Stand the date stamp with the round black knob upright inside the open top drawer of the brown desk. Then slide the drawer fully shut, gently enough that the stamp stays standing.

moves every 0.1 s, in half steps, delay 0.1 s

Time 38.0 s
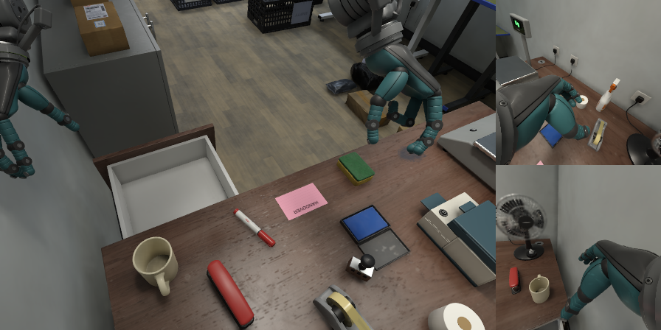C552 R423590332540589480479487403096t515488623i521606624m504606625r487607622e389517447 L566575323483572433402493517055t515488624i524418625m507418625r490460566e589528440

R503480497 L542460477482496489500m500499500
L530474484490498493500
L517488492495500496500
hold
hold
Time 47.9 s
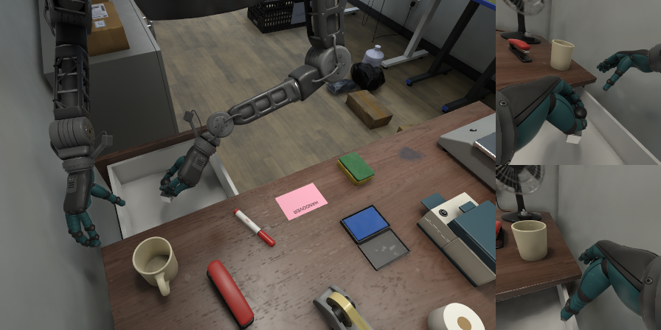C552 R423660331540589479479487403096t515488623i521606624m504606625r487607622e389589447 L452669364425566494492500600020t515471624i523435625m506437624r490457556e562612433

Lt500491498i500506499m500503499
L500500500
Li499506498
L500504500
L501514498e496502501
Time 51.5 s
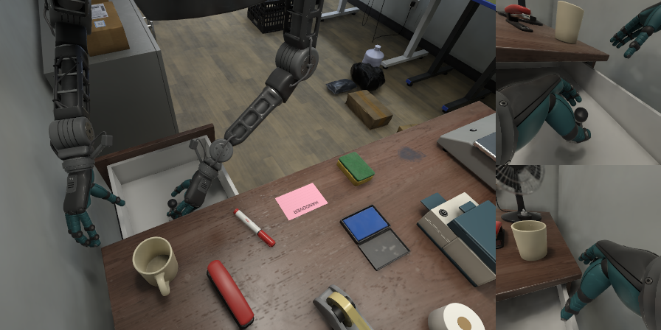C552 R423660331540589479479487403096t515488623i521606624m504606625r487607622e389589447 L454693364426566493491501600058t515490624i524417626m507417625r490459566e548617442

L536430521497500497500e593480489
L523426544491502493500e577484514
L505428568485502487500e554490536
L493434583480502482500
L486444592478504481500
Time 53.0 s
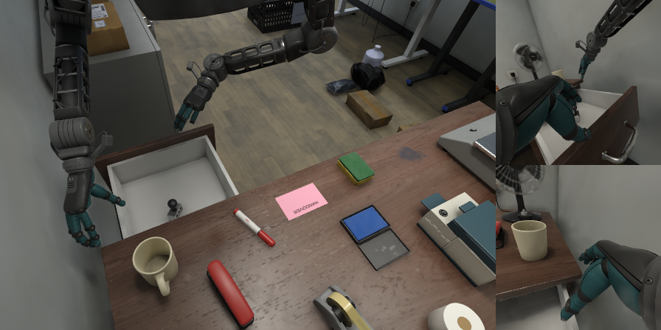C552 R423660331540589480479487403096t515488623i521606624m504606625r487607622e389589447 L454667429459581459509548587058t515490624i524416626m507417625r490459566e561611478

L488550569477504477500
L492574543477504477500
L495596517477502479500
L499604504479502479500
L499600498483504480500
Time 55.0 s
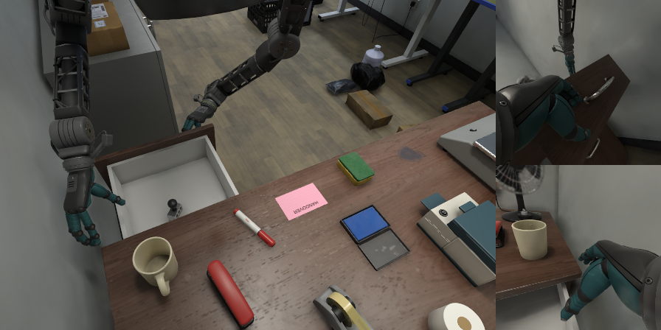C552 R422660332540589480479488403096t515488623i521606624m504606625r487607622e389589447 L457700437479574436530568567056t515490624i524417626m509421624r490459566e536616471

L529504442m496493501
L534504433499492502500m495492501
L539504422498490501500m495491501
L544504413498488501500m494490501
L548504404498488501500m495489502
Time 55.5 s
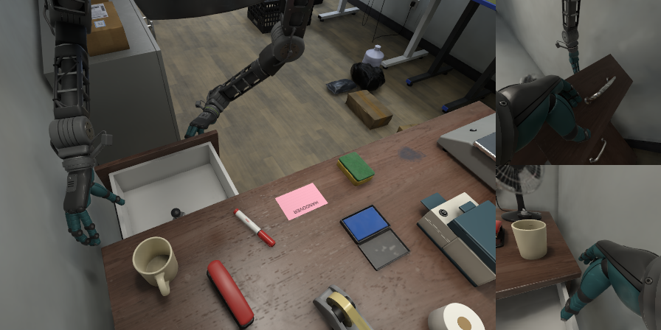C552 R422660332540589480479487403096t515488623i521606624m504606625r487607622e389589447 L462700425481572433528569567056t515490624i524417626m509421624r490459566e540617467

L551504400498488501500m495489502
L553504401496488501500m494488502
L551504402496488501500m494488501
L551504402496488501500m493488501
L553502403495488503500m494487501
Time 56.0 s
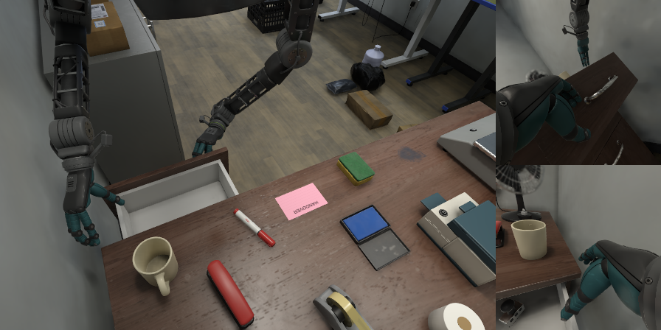C552 R422660332540589480479487403096t515488623i521606624m504606625r487607622e389589447 L471701405486570430523571566057t515490624i524417626m507419625r490459566e544617459

L555502403495486503500
L555502401496486501500m494487501
L555500401496488501500
L555500403496488501500
L555500403496486501500m494487502
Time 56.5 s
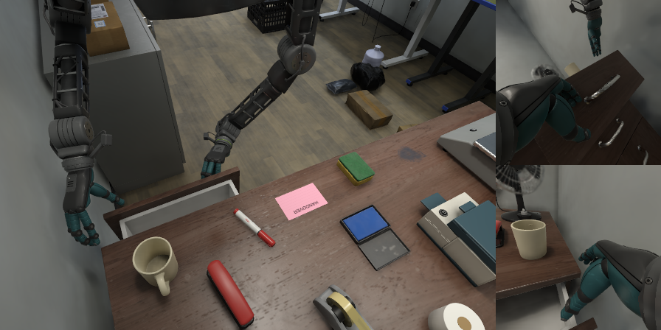C552 R422660332540589480479487403096t515488623i521606624m504606625r487607622e389589447 L480701384490567426517574565058t515490624i524417626m506418625r490459566e545618450

L554500407498486501500
L550500414498490501500
L546500426498492501500m495488501
L542498433m496488501
L538498440
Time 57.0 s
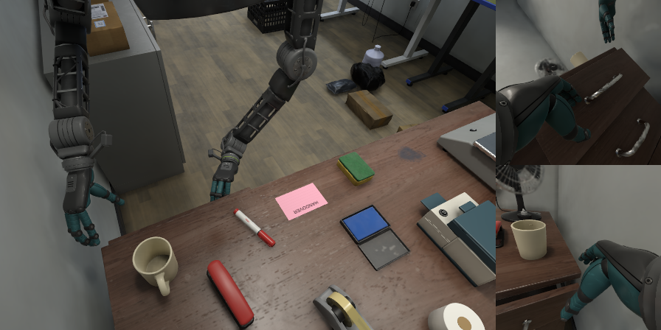C552 R422660332540589480479487403096t515488623i521606624m504606625r487607622e389589447 L488701366494565424513576564059t515490624i524417626m505416626r490459566e544617442

L535498452m496488500
L528498462
L522498473m497489500
hold
hold
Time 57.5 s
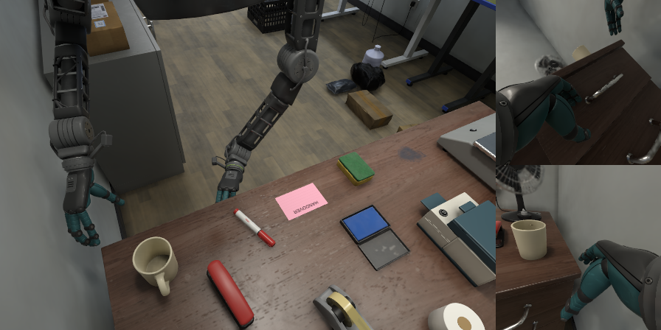C552 R422660332540589480479487403096t515488623i521606624m504606625r487607622e389589447 L492701360494565424513576564059t515490624i524417626m505416625r490459566e544616439

Lm497489501
L515498484
L516498480
L519498476
L521498471
L521498471m497490501
hold
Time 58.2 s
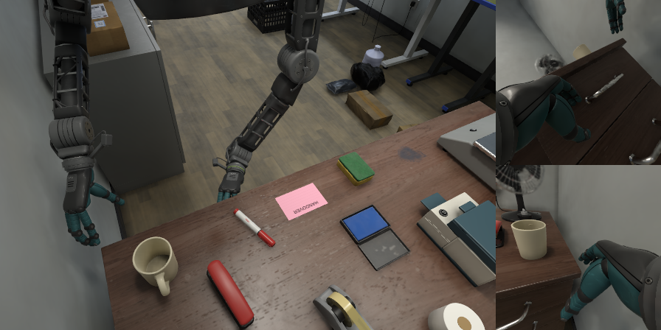C552 R422660332540589480479487403096t515488623i521606624m504606625r487607622e389589447 L493701358494565424513576564058t515490624i524417626m507417625r490459566e544616438

hold
hold
L512496487
L506492500
L493486523m496489501
L479480550
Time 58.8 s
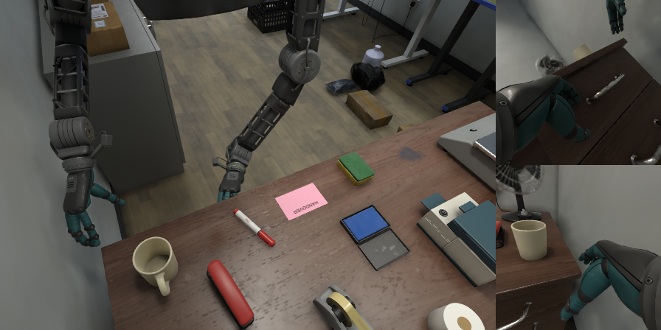C552 R423660331540589480479487403096t515488623i521606624m504606625r487607622e389589447 L493700359495565424512576564060t515490624i524417626m505414626r490459566e545616439

L462478574m500499500
L457476585m503508499
L461476578m503509499e507502540
L467478565m502507499e503502532
L476486547e500502523
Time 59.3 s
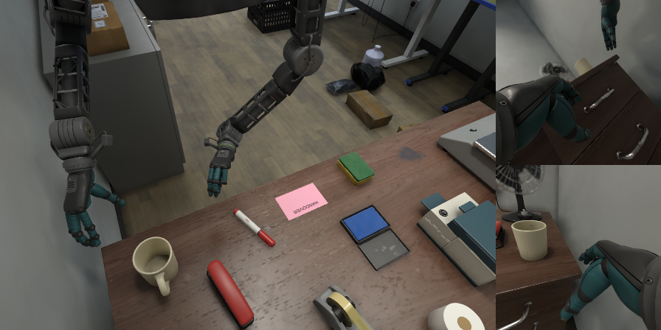C552 R423660331540589480479487403096t515488623i521606624m504606625r487607622e389589447 L483694380495565424512576564059t515490624i524417626m506415625r490459566e549617452

L483490530
hold
hold
hold
L500500500
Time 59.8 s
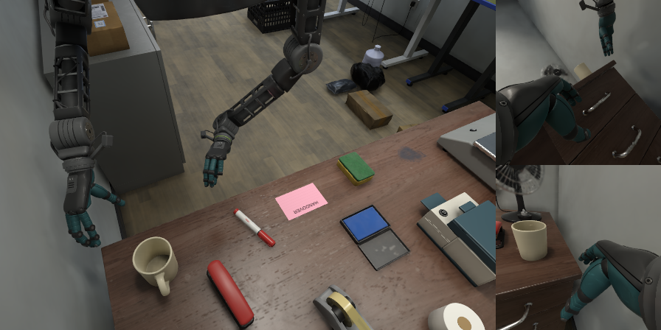C552 R423660331540589479479487403096t515488623i521606624m504606625r487607622e389589447 L481692383495565424512576564058t515490624i524417626m506417625r490459566e549617454

hold
hold
hold
hold
hold
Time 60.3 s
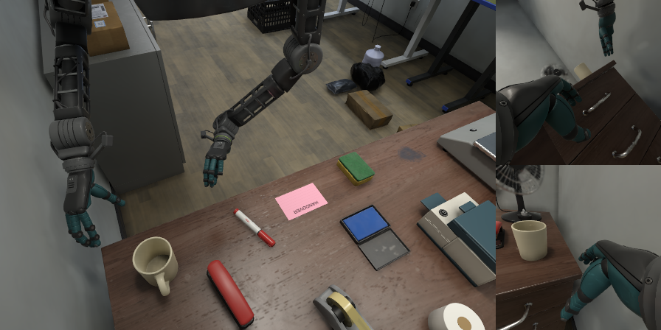C552 R423660331540589479479487403096t515488623i521606624m504606625r487607622e389589447 L481692384495565424512576564058t515490624i524417626m506417625r490459566e549617454

hold
hold
hold
hold
hold
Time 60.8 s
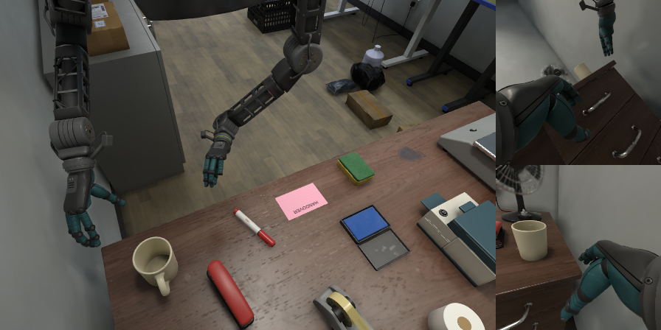C552 R423660331540589479479487403096t515488623i521606624m504606625r487607622e389589447 L481692384495565424512576564058t515490624i524417626m506417625r490459566e549617454

done
